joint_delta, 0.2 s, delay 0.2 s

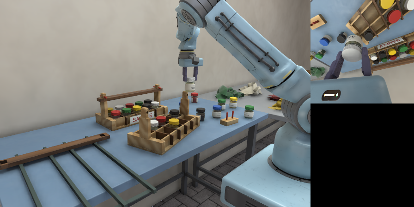R joints -39 47 -77 99 -107 -89 172, 550 -61 230, 0 0 -100, 25 97 0, 44. Torso joints 519. Base. Camera -93 696 383, 72 -64 -26, -67 -75 0

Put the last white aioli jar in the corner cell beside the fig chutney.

R501556542553541584437490
